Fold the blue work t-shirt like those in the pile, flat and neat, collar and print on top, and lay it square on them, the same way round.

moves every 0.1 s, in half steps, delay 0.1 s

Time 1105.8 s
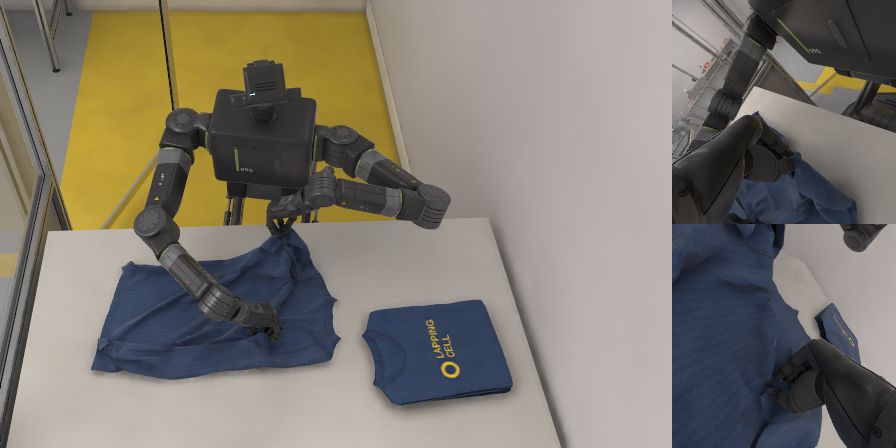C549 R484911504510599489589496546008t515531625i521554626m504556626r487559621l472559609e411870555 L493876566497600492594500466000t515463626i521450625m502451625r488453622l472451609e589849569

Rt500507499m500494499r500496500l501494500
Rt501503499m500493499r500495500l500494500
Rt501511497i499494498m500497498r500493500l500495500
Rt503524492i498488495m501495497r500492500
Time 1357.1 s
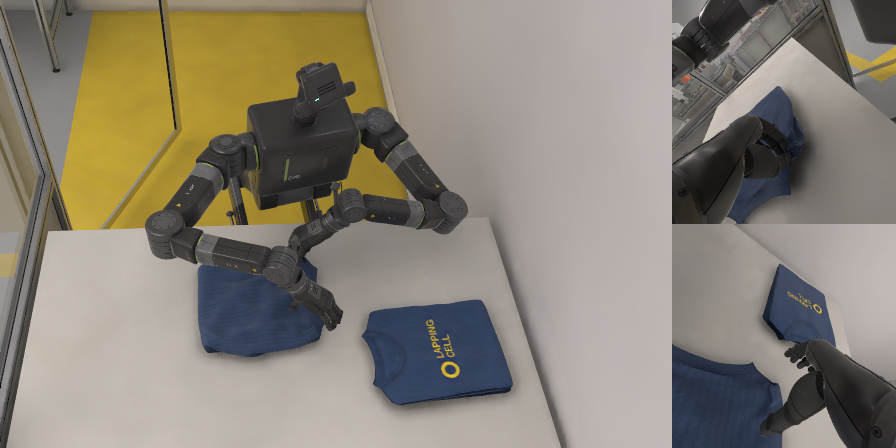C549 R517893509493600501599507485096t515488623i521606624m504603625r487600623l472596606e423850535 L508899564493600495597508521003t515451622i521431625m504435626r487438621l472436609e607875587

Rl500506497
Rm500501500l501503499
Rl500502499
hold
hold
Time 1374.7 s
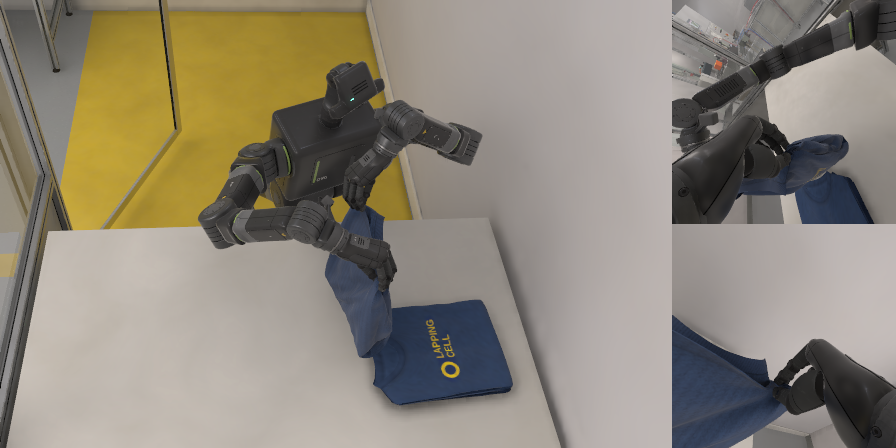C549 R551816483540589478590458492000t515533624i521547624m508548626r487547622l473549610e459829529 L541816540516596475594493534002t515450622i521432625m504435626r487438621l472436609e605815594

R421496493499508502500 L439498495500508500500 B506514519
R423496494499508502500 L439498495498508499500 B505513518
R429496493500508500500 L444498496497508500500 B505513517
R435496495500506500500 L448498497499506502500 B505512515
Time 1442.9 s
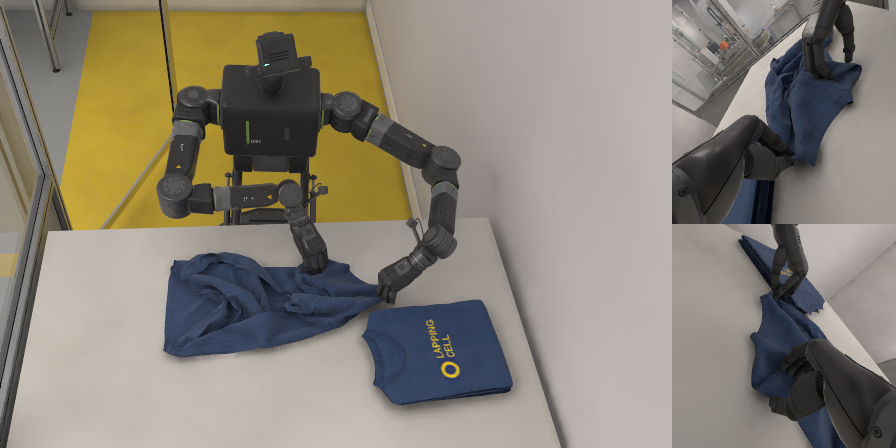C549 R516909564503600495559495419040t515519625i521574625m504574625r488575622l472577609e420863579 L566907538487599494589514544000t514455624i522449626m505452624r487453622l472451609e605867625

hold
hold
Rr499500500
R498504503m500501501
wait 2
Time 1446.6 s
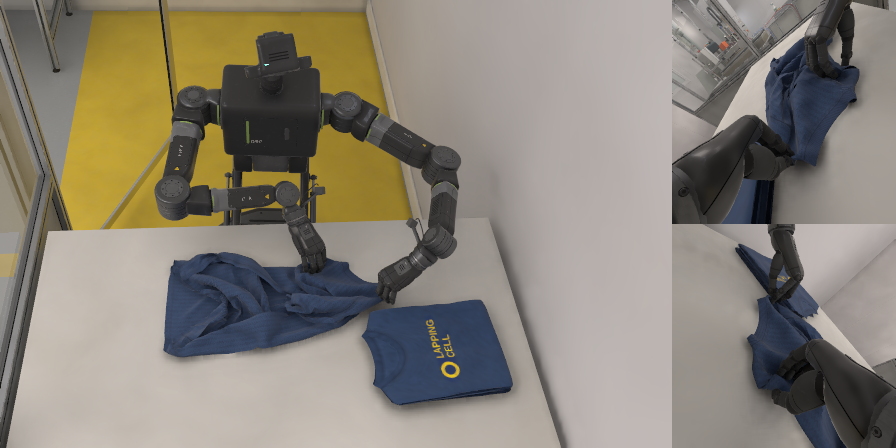C549 R516910564508599488558486420019t515530625i521563626m504566625r488567622l472566609e419866579 L566907538487599494589514544000t514455624i522449626m505452624r487453622l472451609e605867625

Rt500506499i500493499m500496500r500495500l501495500
Rt500505500i500494500m500496501r500496500l500495500
R498506503i500495500m500496500r500496500l500495500
Rt500505500i500494500m500495500r500496500l500495500
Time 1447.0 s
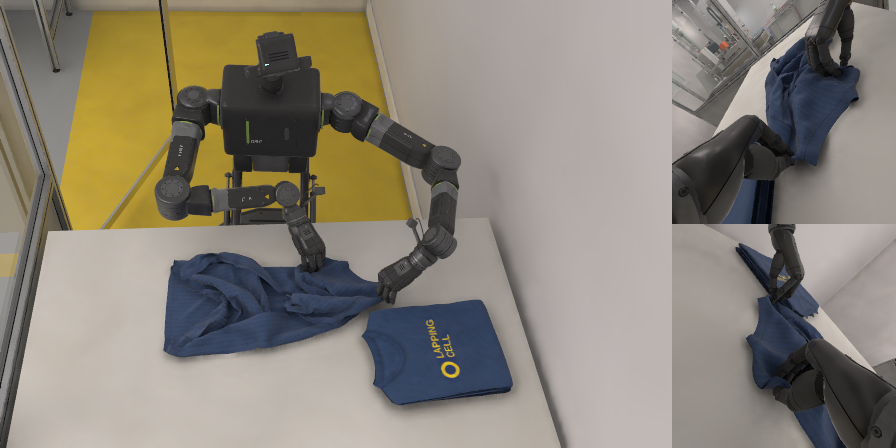C549 R516910564508599489558486420008t515535625i521556626m504560625r488561621l473559609e419866579 L566907538487599494589514544000t514455624i522449626m505452624r487453622l472451609e605867625

R496506502t500507499i500493499m500495500r500496500l500495500 L499498502
R496506502t500508499i500492498m500495500r500496500l500495500
Rt501504499m500495500r500496500l500495500
R496508502t501506498i499495498m500499499r500495500
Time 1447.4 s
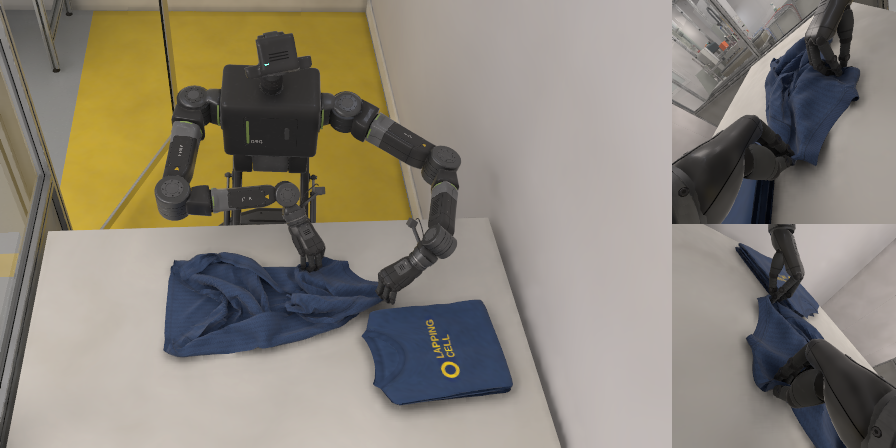C549 R516910564508599489558486420004t514536626i522553626m504556626r488556621l472553609e419866579 L566907538487599494589514544000t514455624i522449626m505452624r487453622l472451609e605867625

Rt502519494i498489496m500496498r500492500
Rt503532487i498483493m500493497
Rt505540481i497478490m500491496
Rr501495498
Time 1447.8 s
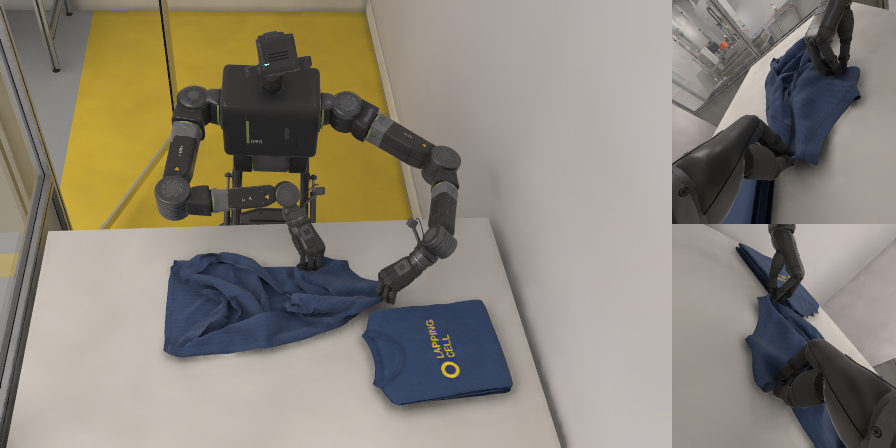C549 R516911564508599489558486420002t513536625i519552626m504555625r487550622l472549609e419866579 L566907538487599494589514544000t514455624i522449626m505452624r487453622l472451609e605867625

Ri501478490
Rr501495498
hold
hold
Rm501491496
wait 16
R498500503
R498490503
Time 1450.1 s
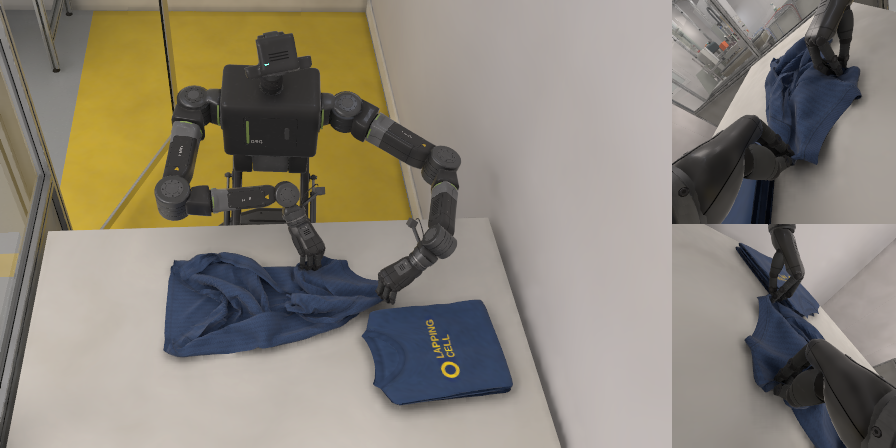C549 R516911564508599489558486420001t514537626i521552626m504554625r488548621l472549609e418866579 L566907538487599494589514544000t514455624i522449626m505452624r487453622l472451609e605867625

R496478502
R496464502
R496456505500500500500
R496456505
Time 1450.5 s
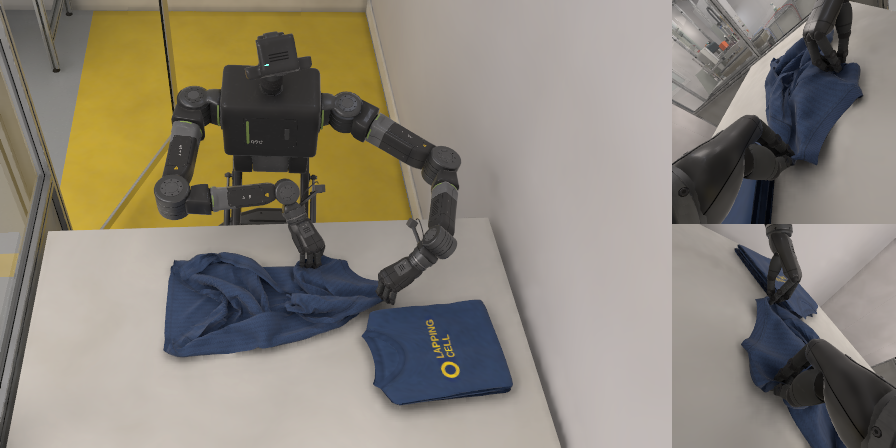C549 R516907564508599490558487420001t514537626i521552626m504554625r488547621l472549609e418864579 L566907538487599494589514544000t514455624i522449626m505452624r487453622l472451609e605867625

R496458505
R498458503
R498464503
R498474503e503480500
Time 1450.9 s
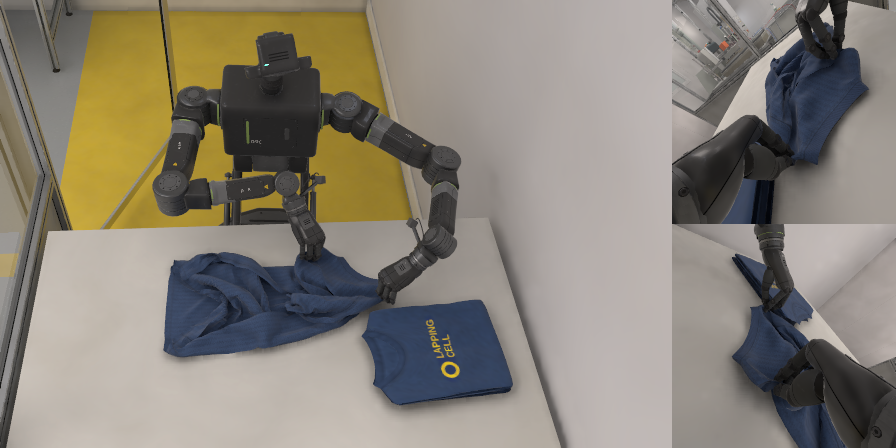C549 R516899564508599490558487420001t514537626i521552626m504554625r488546621l472549609e418860579 L566907538487599494589514544000t514455624i522449626m505452624r487453622l472451609e605867625

R498486503
hold
hold
hold
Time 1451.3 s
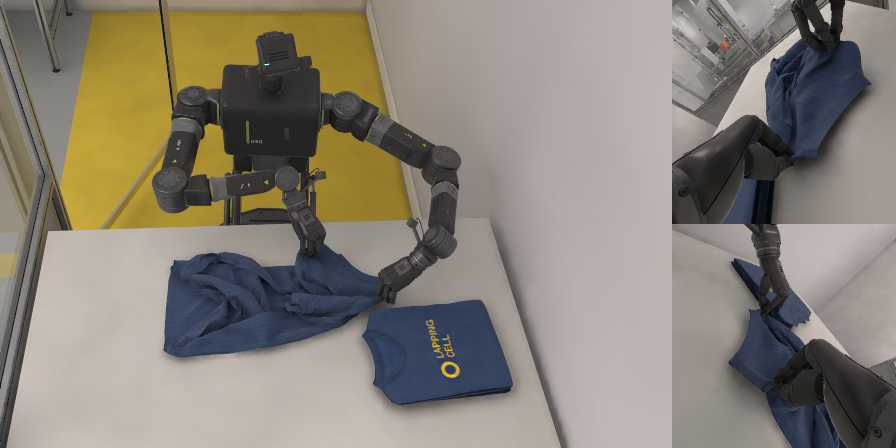C549 R516896565508599490558487420001t514537626i521552626m504554625r488546621l472549609e418857579 L566907538487599494589514544000t514455624i522449626m505452624r487453622l472451609e605866625

hold
hold
R496498502
R494498501
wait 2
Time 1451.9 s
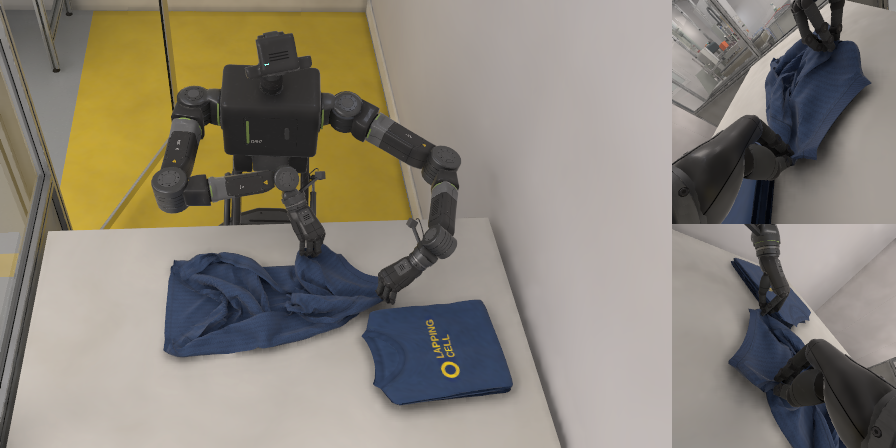C549 R515896565508599489558487420001t514537626i521552626m504554625r488546621l472549609e418857579 L566907538487599494589514544000t514455624i522449626m505452624r487453622l472451609e605866625

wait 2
R498496503 L497492500
R498490506 L496484499
R500484507498500499500 L493476500499500502500
R499480509 L491472499
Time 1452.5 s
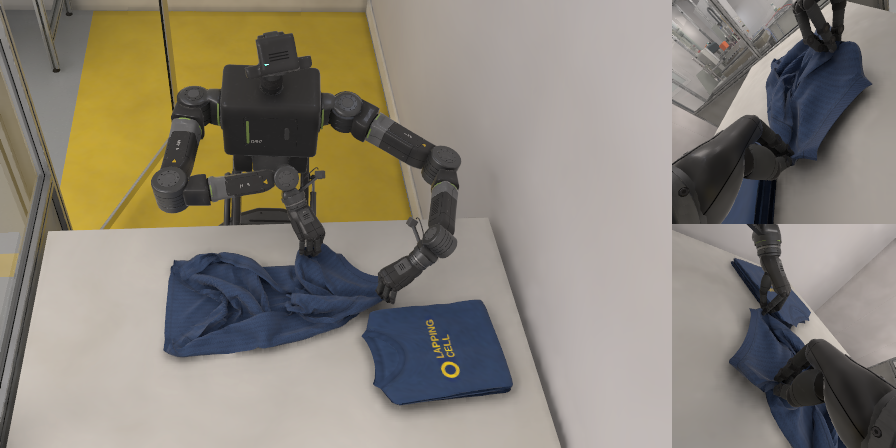C549 R515895565508599489558487420001t514537626i521552626m504554625r488546621l472549609e418857579 L565905538487599494589514544000t514455624i522449626m505452624r487453622l472451609e605866624

R499476512498500499500 L490466497
R498472513497500498500 L488460496499498502500
R498468513 L486454495
R497464515497500498500 L484448495498498503500
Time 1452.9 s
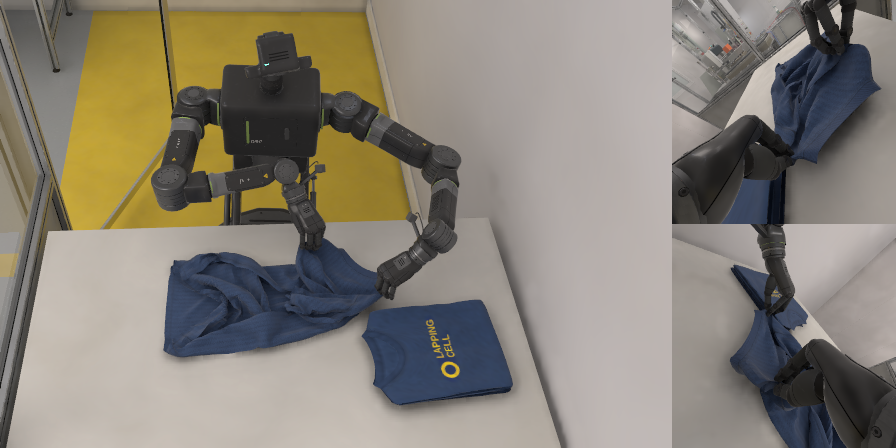C549 R515890567509599488558485420001t514537626i521552626m504554625r488546621l472549609e418855579 L564899537486599493588515544000t514455624i522449626m505452624r487453622l472451609e605865623

R497458515497500498500 L480442493498498503500
R494454515497500498500 L476436492498498503500e493478483
R494450515497498498500 L474432491498498503500e491474479
R492446514497500498500 L473430490498498503500e488476479
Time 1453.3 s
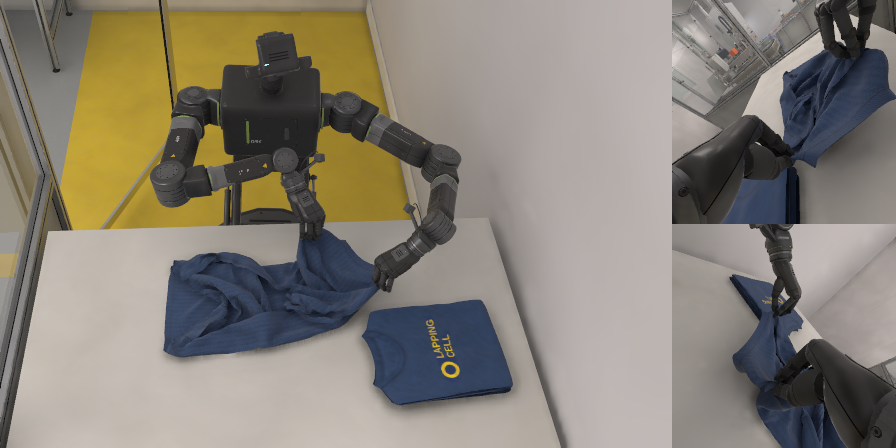C549 R515882569510598486558482420001t514537626i521552626m504554625r488546621l472549609e418851579 L560887535484598492587518545000t514455624i522449626m505452624r487453622l472451609e604862621

R492444511495500496500 L471430489499498504500e485478477
R491442509495500496500 L469430488499498504500e483478475
R488444506495502496500 L469430488496498505500e485478477
R486442502494502495500e491466506 L468430487495498506500e484478478
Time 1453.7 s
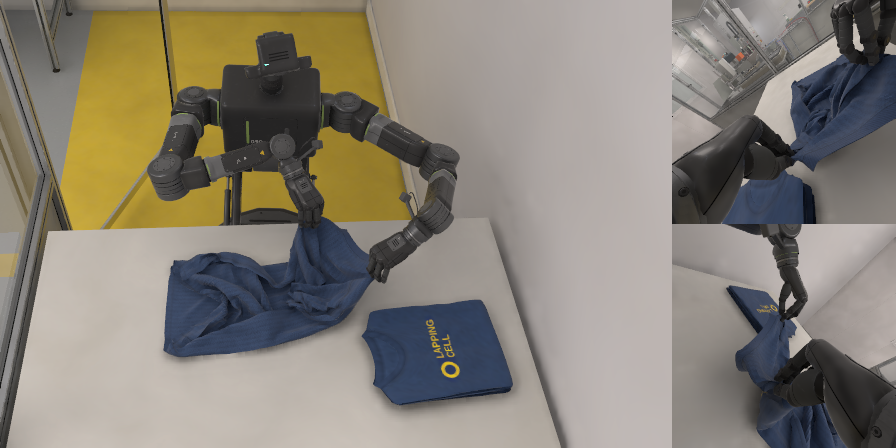C549 R514872571513598483557479421001t514537625i521552626m504554625r488546621l472549609e418846579 L554874532481598491586521546000t514455624i522449626m505452624r487453622l472451609e601857617

R485440504492504494500 L465430487495498506500
R482438504492504494500r500498499 L462430487495498506500
R480438503492504494500 L461432486495498506500
R479436502492504494500 L460432483495496506500
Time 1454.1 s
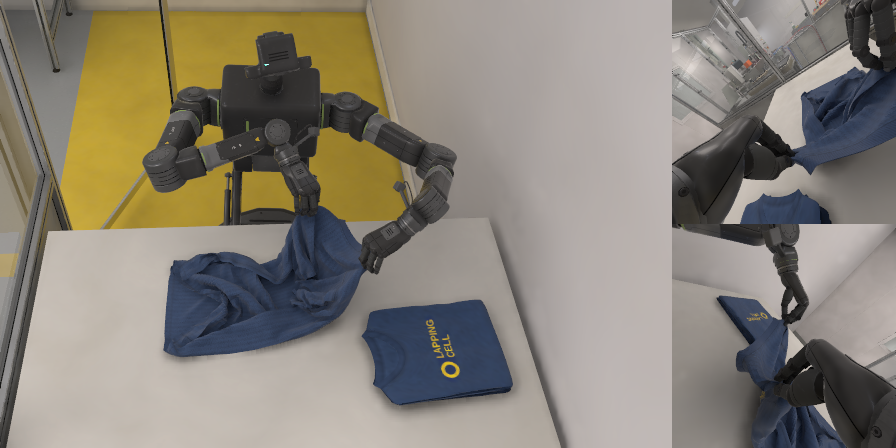C549 R511860571516596477555472421001t514537625i521552626m504554625r488545621l472549609e415839580 L547861529477597487585526547000t514455624i522449626m505452624r487453622l472451609e598852613

R478436504491504496500r501498499 L458432482495496506500
R475436504491504496500 L457432484495498506500
R475434504492504494500 L456432486495498506500
R475434504492504494500e479468512 L455434484495498506500e469468478
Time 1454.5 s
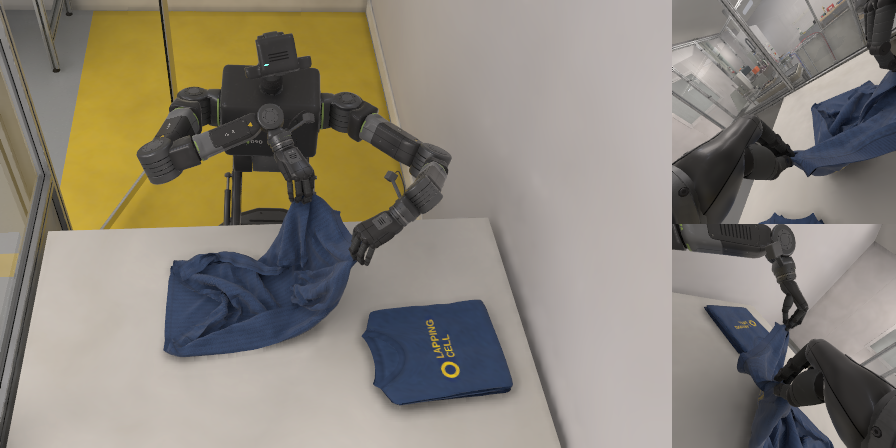C549 R507847571518594471551466421001t514537625i521552626m504554625r488545620l472549609e413833582 L539847525473595484582531547000t514455624i522449626m505452624r487453622l472451609e592847607

R473436503492504494500e479468515 L455434484495496506500e468466477
R474436501490504493500 L455436484495496506500e466466478
R473438503490504493500 L453436486496498509500e465470480
R472440502489504495500 L453438486494498508500
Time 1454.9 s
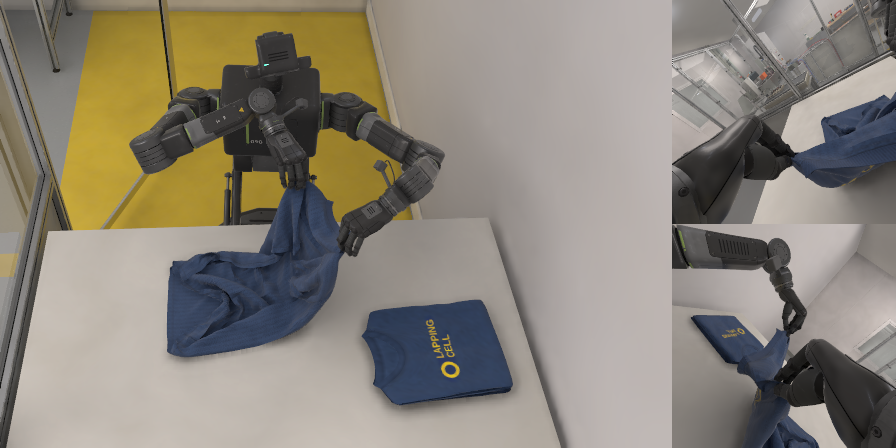C549 R502835571522591465547459422001t514537625i521552626m504554625r489545620l472549609e409827584 L530835522469593481580536548000t514455624i522449626m505452624r487453622l472451609e586840603

R472440502487502493500 L453438486493496510500
R471442499487502493500 L452438488493496510500
R470444498487504493500 L452442488493496510500
R470446498487504493500 L452444488494496508500
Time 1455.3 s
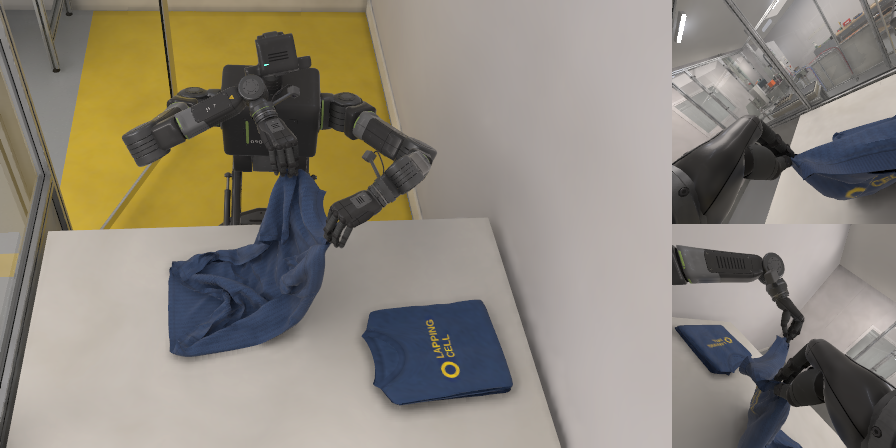C549 R497823570525587458544451425001t514537625i521552626m504555625r489545620l472549609e404823587 L521823518463590477576543548000t514455624i522449626m505452624r487453622l472451609e579835599

R470450498487504493500 L457450488494496508500
R472456497490502493500 L460454491494498508500
R475460497492502494500 L466462493495498506500
R478466496494502495500 L467466494495498506500
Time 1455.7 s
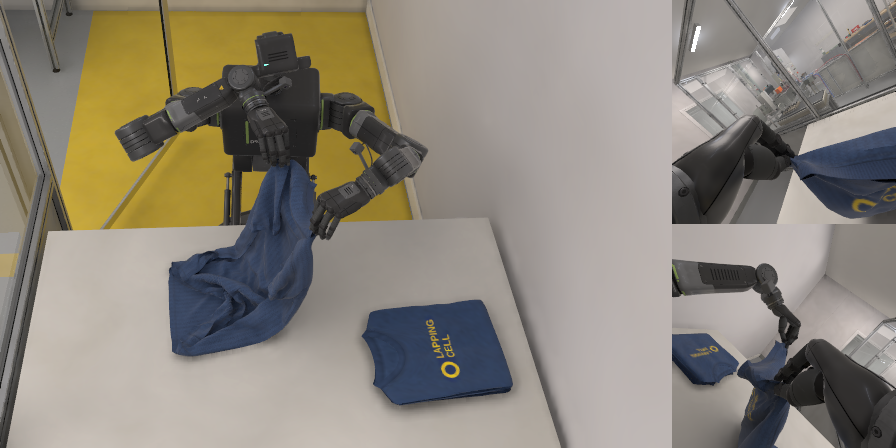C549 R492814569528582451540443428001t514537625i521552626m504555625r489545620l472549609e400821589 L513813515459587473573549548000t514454623i522449626m505452624r487453622l472451609e572830596

R481470499492502497500 L472470494496498505500
R484474501492502497500 L478476496498498503500
R487480501 L482480497498498503500
R490486500497500498500 L488484499
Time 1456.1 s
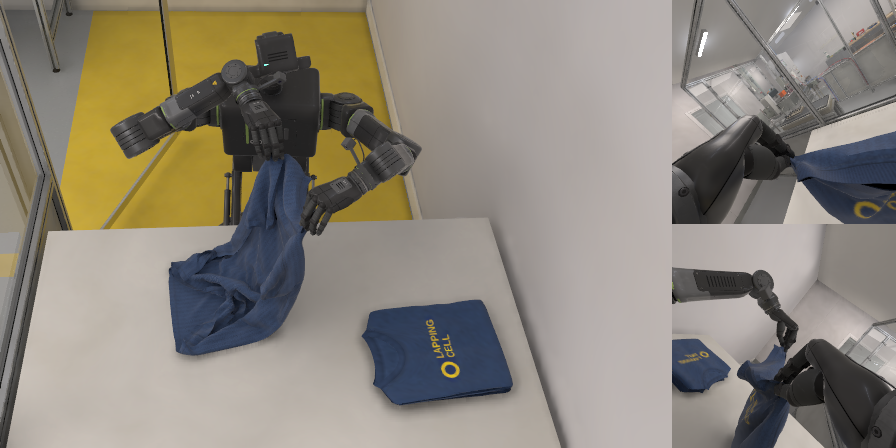C549 R488809568529579446538439430001t514537625i521552626m504555625r489545620l472549609e397820591 L508808514457585471571552548000t514454623i522449626m505452624r487453622l472451609e567827595

R494490501 L492490501
Re495498504
Le500496503
hold
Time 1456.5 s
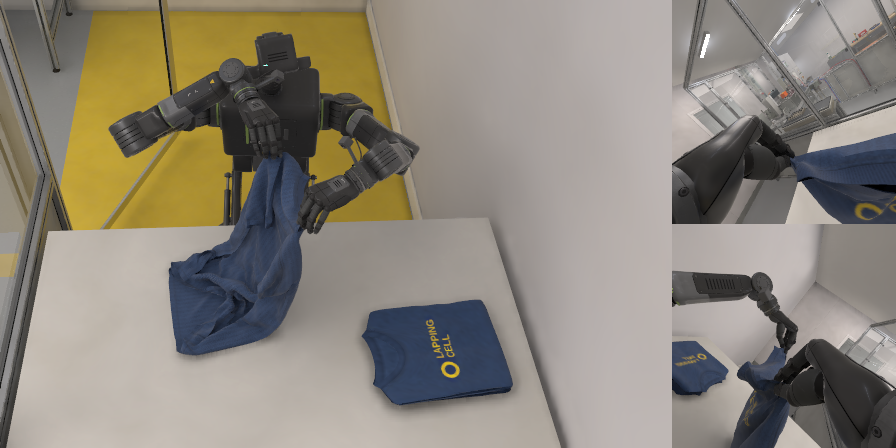C549 R487807568529579446537438431001t514537625i521552626m504555625r489545620l472549609e396820591 L506807513456585471570553548000t514454623i522449626m505452624r487453622l472451609e565826594

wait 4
L498498503
hold
L498498503
L498498503
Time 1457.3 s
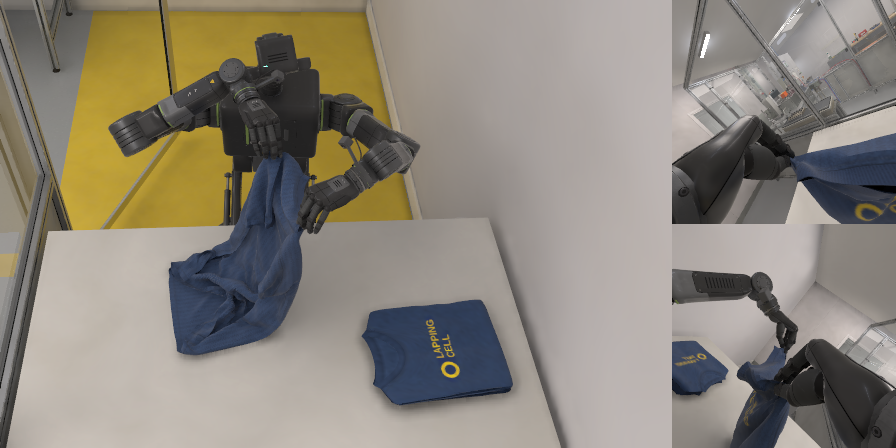C549 R487807568529579446537438431001t514537625i521552626m504555625r489545620l472549609e396820591 L506807513456585470570553548000t514454623i522449626m505452624r487453622l472451609e566826595

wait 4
R500496503 L499496504
R499488504e499490504 L498486506e496490502
R500474507e499476509 L500472507e493474507
R499460509e495464514 L499456509497500500500e487458511
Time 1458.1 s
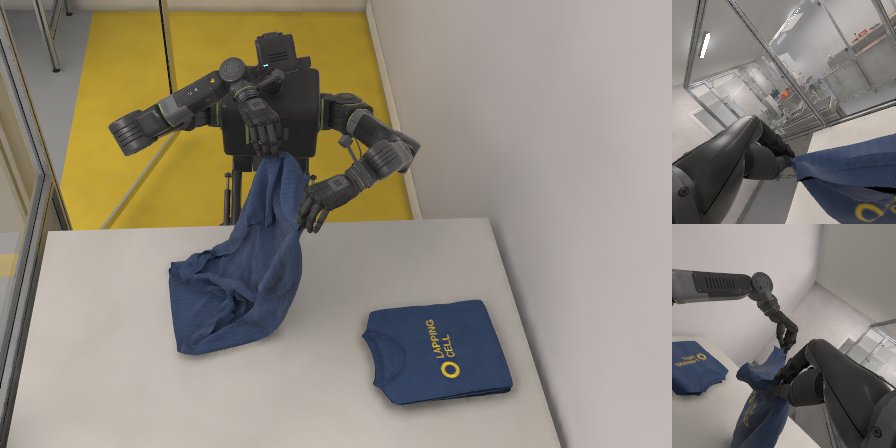C549 R488806568529579446537438431001t514537625i521552626m504555625r489545620l472549609e396819592 L506806514456585470570553548000t514454623i522449626m505452624r487453622l472451609e566825595

R499450509497500500500e495456516 L499448509e482448512
R496444505e497454518 L498442506e473440510
R498440503e498452516 L499440502e467436511
R499448502e498454516 L499448502e471442509
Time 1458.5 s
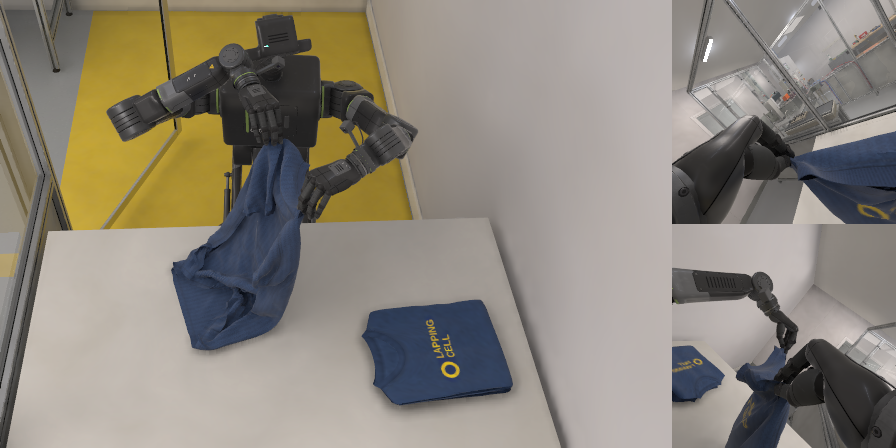C549 R487796569529578445538438431001t514537625i521552626m504555625r489545620l472549609e395810595 L506795515456584470570553547000t514454623i522449626m505452624r487453622l472451609e563815598

R499456502e498458513 L500458500e479450509
R500458500e496460512 L499458502e479450509
R499454502e499458512 L499454502e476446510
R499456502e497460510 L499456502e476448510
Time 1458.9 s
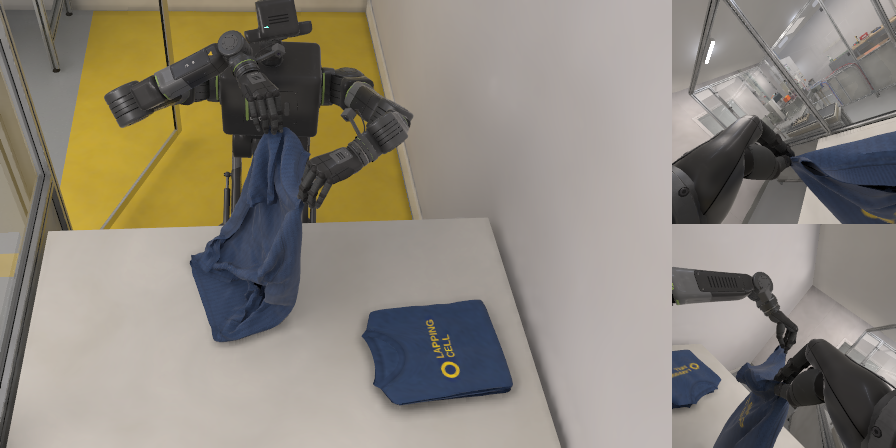C549 R487787569529578445537438431001t514537625i521552626m504555625r489544620l472549609e395801598 L506786515456585470570553547000t514454623i522449626m505452624r487453622l472451609e558804600

R499458502e497460510 L499460502e480450508
R499458502e499460509 L499458502e475448507
R499456502e499458509 L499456502e473446507
R499458502e499458509 L500458503e475448507
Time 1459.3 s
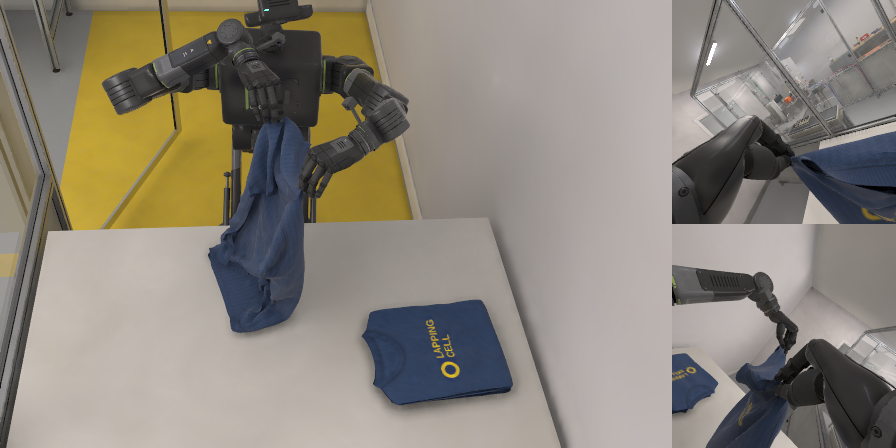C549 R487778569529578445538438431001t514537625i521552626m504555625r489544620l472549609e394793600 L506778514456585470570553547000t514454623i522449626m505452624r487453622l472451609e554794602

R499462502e500462507 L499464502e476452505
R500460500e501464506 L502462501e468448507
R500462500501500498500e499464504 L499462502e468450507
R499464502e499464504 L499462502e465448507
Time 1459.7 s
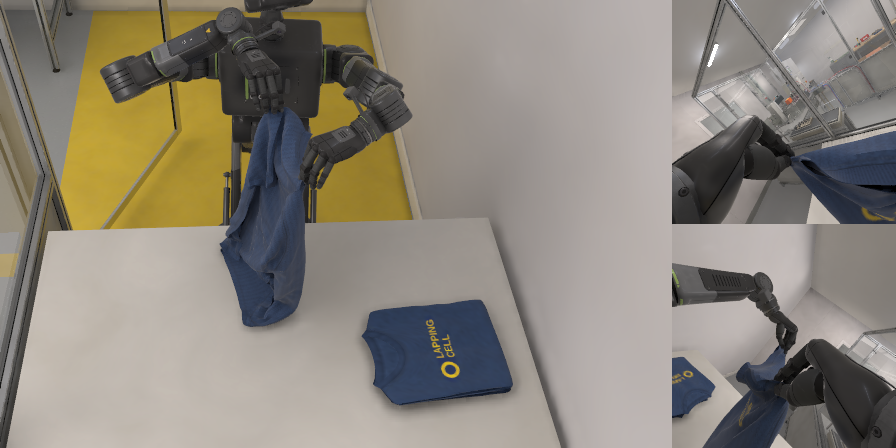C549 R487771568529578445537438431001t514537625i521552626m504555625r489544620l472549609e394785602 L506770514456585470570553547000t514454623i522449626m505452624r487453622l472451609e549783603

R499462502e499462504 L499462502e463446507
R499462502e499460504 L500462503e476450505
R499468502e496464502 L500472503503500500500e502466501
R500482500 L500484503e500480500
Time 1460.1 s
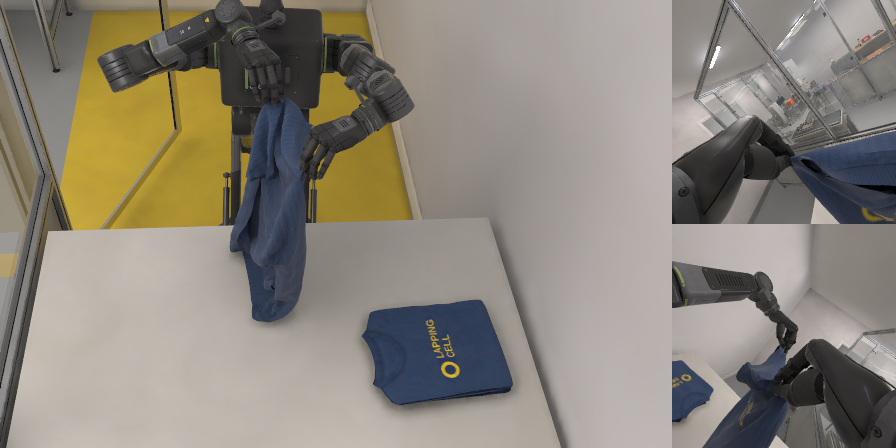C549 R487764568530578446537438431001t514537625i521552626m504555625r489544620l472549609e394778603 L506763514456585470570553547000t514454623i522449626m505452624r487453622l472451609e543773605

R502492501 L502494501e493492503
R500500503502500501500 L499502502500500500500e492500501
Le499500502
hold
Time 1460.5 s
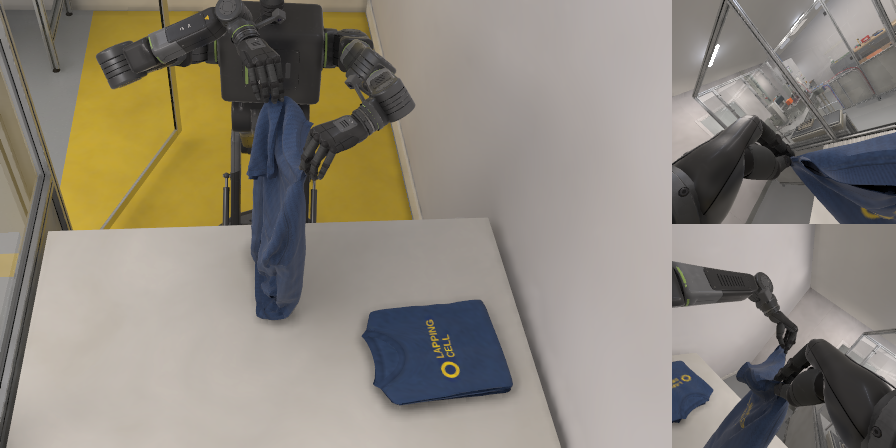C549 R487763567529579446537439430001t514537625i521552626m504555625r489544620l472549609e393775603 L506763513456585471570553548000t514454623i522449626m505452624r487453622l472451609e542770604

L500494507
hold
hold
hold
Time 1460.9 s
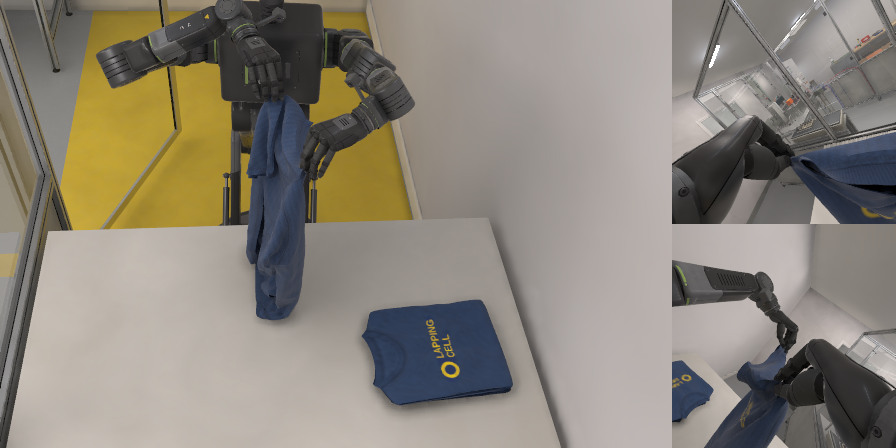C549 R487763568529579446537439430001t514537625i521552626m504555625r489544620l472549609e393775603 L506762513456585470570553548000t514454623i522449626m505452624r487453622l472451609e542770604

hold
hold
hold
hold
hold
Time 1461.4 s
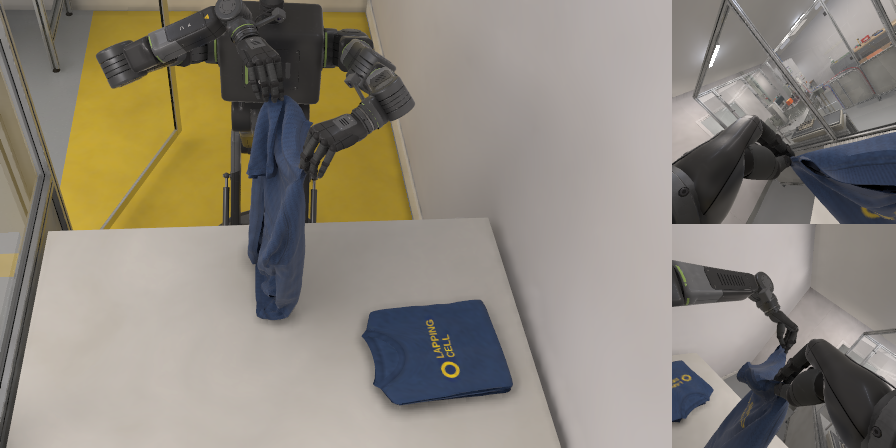C549 R487763568529579446537439430001t514537625i521552626m504555625r489544620l472549609e393775603 L506762513456585471570553548000t514454623i522449626m505452624r487453622l472451609e542770604

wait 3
B502500494
B507499483
B513498469
B519498457
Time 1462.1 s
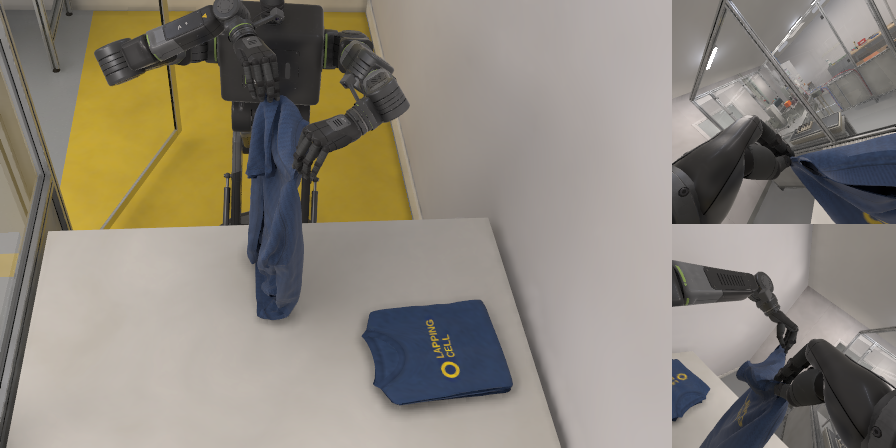C549 R484762567527579445535438429001t514537625i521552626m504555625r489544620l472549609e391775604 L501762511455585472572553545000t514454623i522449626m505452624r487453622l472451609e541770602

B523497447
B526496439
B529496432
B531496427
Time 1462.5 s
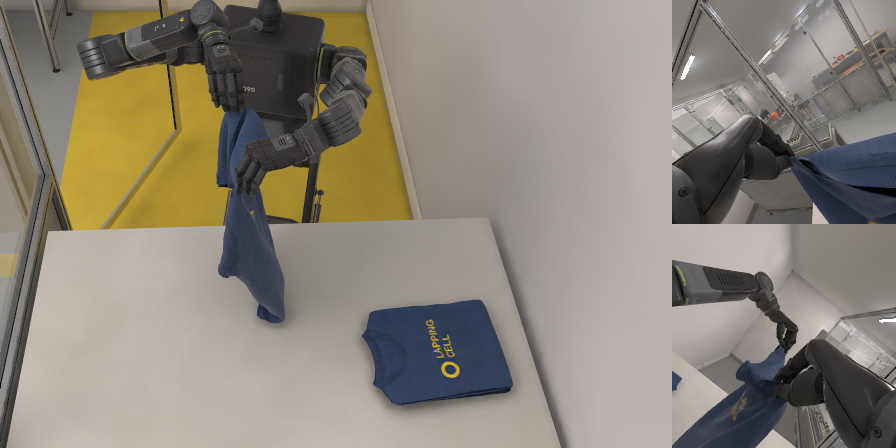C549 R463763555518579441522439424001t514537625i521552626m504555625r489544620l472549609e380775608 L470763498451585480578553532000t514454623i522450626m505451624r487453622l472451609e527770583

B532495425
B531495426
B529495430
B527496435
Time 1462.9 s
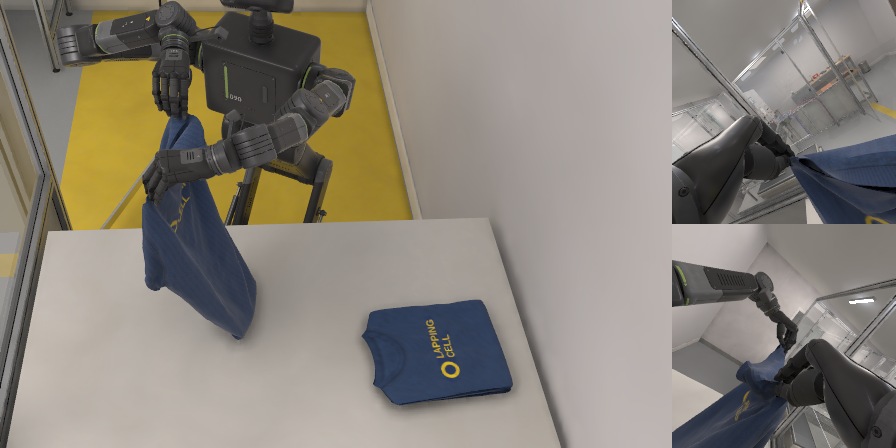C549 R433763548504579439505439421001t513538625i521552626m504555626r489544620l472549609e364775619 L427763491448585492584553514000t513454623i522450626m505451624r487453622l472451609e502770561

B525497443
L506496509 B521497452
Lt506471484 B515498464
B510499476
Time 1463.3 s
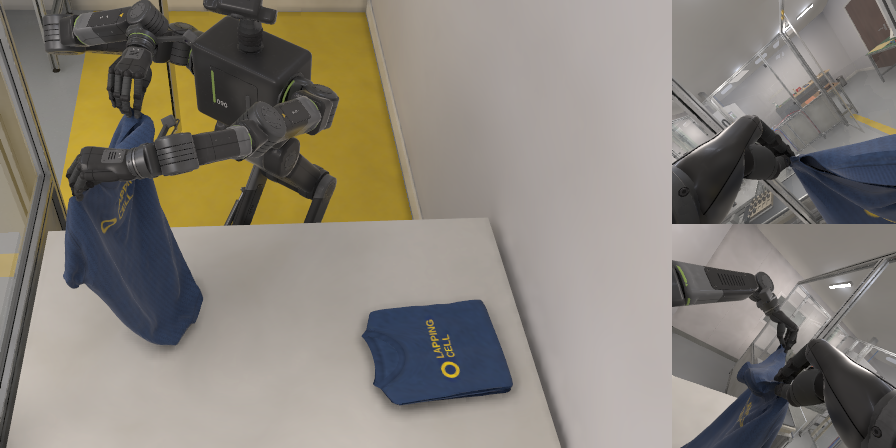C549 R411763547494579439491439422001t513538625i521552626m504555626r489544620l472549609e354775629 L395762492447585501585553500000t513454623i522450625m505451625r487453622l472451609e479770548

B505500489
hold
hold
hold
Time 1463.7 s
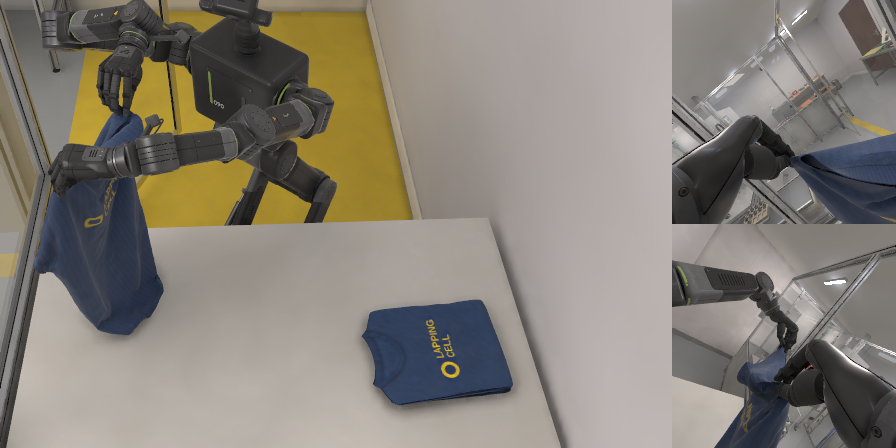C549 R407762548492579439489438422001t513538625i521552626m504555626r489544620l472549609e352775632 L390762493447585502585553497000t513454623i522451625m505451625r487453622l472451609e473770545

hold
hold
hold
hold
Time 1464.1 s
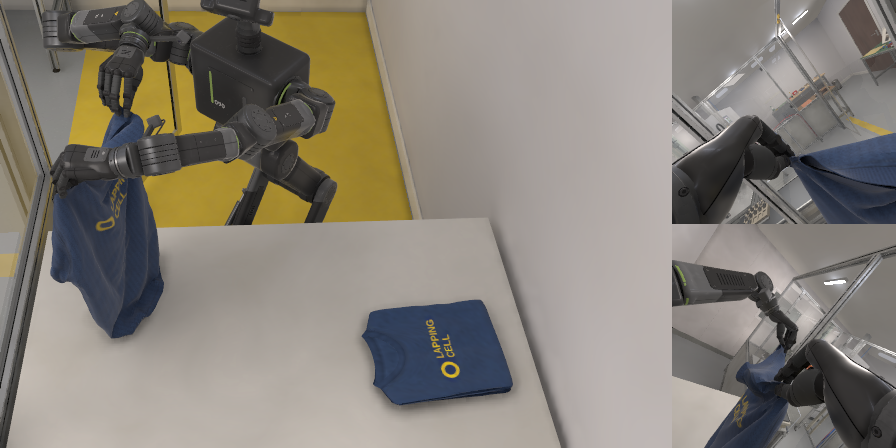C549 R407763548492579439489439422001t513538625i521552626m504555626r489544620l472549609e352775632 L390762493447585502585553497000t513454623i522451625m505451625r487453622l472451609e473770545

hold
R502498504 L504498505
hold
hold
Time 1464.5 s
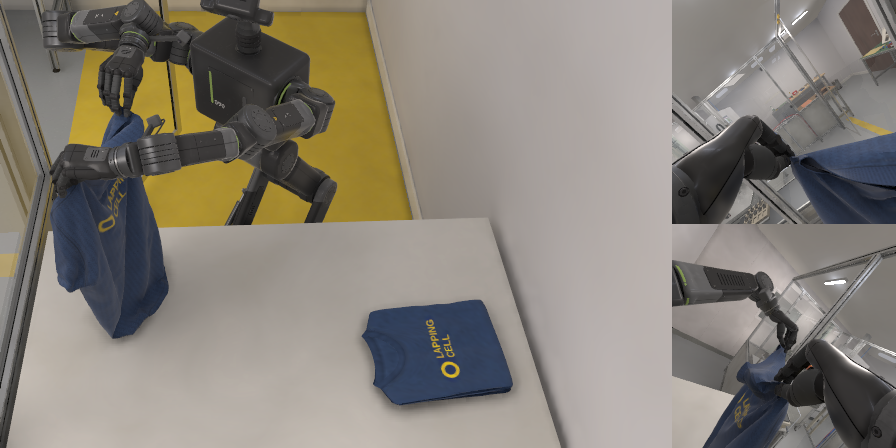C549 R407763548492579439489438422001t513538625i521552626m504555626r489544620l472549609e352775632 L390762493447585502585553497000t513454623i522451625m505451625r487453622l472451609e474770545

R496496502 L500496503499498502500e511510488
R490492500500498500500 L499492502499494502500e525518479
R483488500497496500500 L497490500499490504500e533522472
R476484500497494500500 L497484500500486507500
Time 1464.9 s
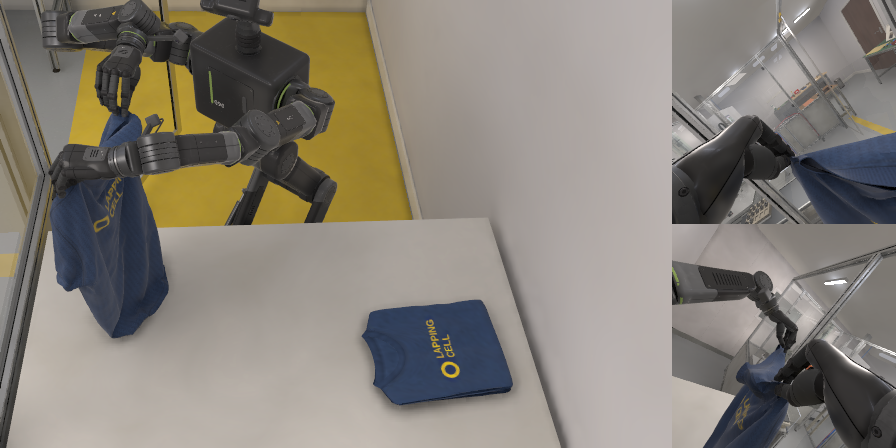C549 R406762547492579439490438422001t513538625i521552626m504555626r489544620l472549609e352775632 L390762492447585500585553499000t513454623i522450625m505451625r487453622l472451609e476772542

R467482501496494499500 L493484500499484509500
R460476501496492499500 L490478500497480510500
R457476501494490501500 L487476501497478510500
R454476499494490501500 L488476499497478510500
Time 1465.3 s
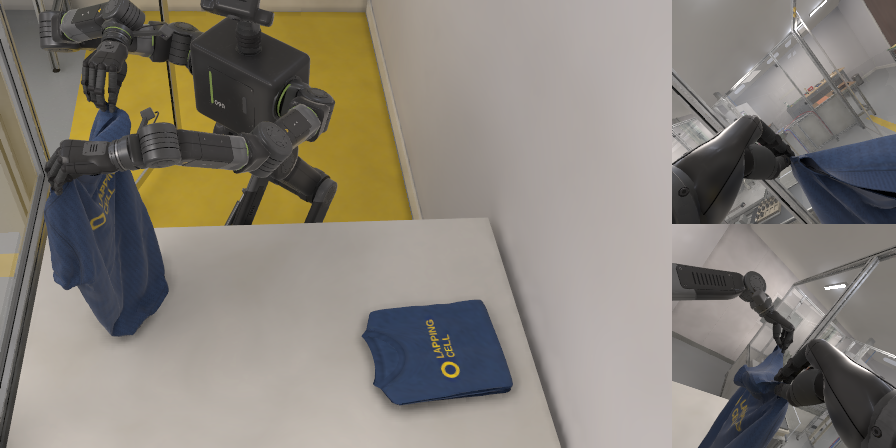C549 R399759547496577437494436423001t513538625i521552626m504555626r489544620l472549609e348778635 L388759491442581492581558508000t513454623i522450626m505451625r487453622l472451609e483775538

R456476500494492501500 L488478499497478510500
R454476499494492501500 L490478497496478509500
R457478498496492499500 L488476496496478509500
R457476498496492499500 L487476498497478510500
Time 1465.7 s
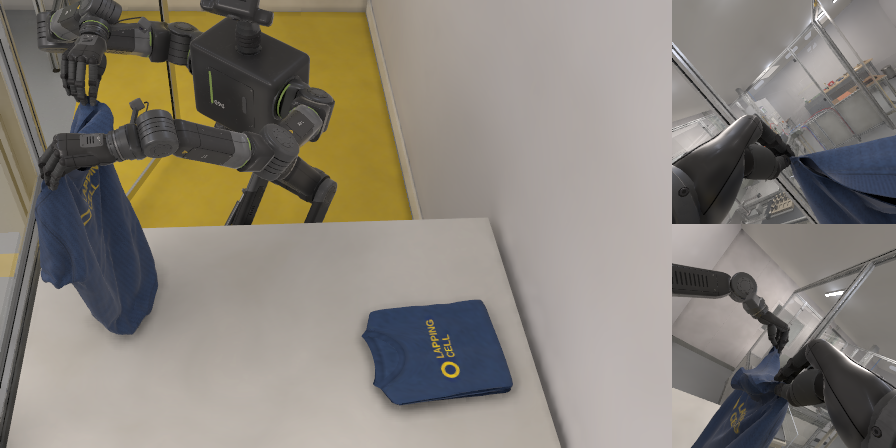C549 R390754546499575434499434425001t513538625i521552626m504555626r489544620l472549609e345782639 L385754490439577482575563519000t513453623i522450626m505451625r487453622l472451609e487776536

R458476499494490501500 L488476499497478510500
R457476498494490501500 L488476499497476510500
R457478498494492501500 L490476497496476509500
R460478498496492499500 L490478497496478509500
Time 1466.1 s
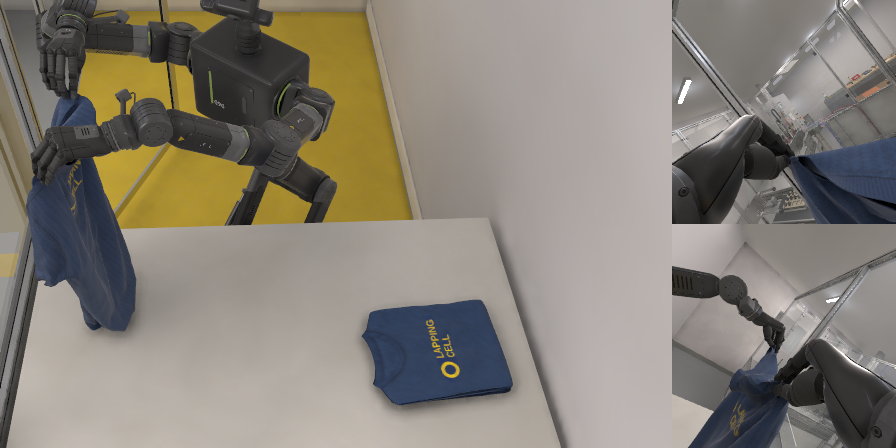C549 R381750545504573432503432427001t513538625i521552626m504555626r489544620l472549609e343784642 L382750489438573471567569529000t514453623i522450626m505451625r487453622l472451609e488773537

R464480499496492499500 L490480497497480508500
R471482499497494500500 L491484499497484508500
R480486500497496500500 L494486501498488506500
R487488501 L497492500499492504500
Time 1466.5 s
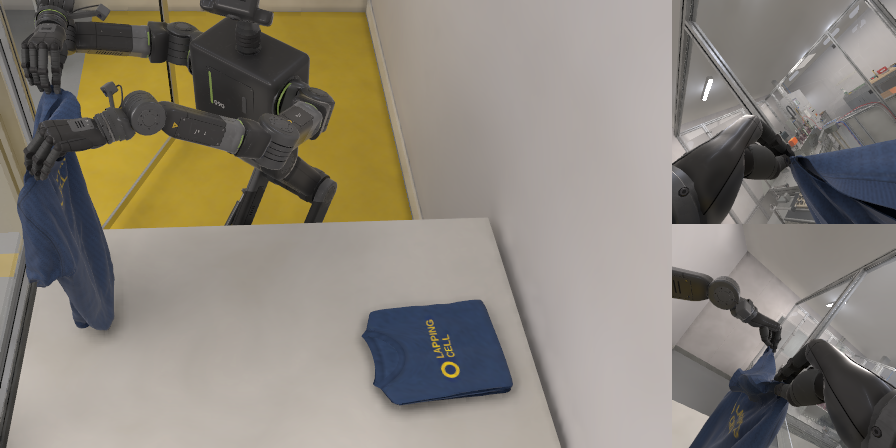C549 R374747544507571430507430429001t513538625i521552626m504555626r489544620l472549609e343786643 L379747487438569462559573536000t514453623i522450626m505451625r487453622l472451609e487770539

R494494501 L502494501
hold
L504496501
hold
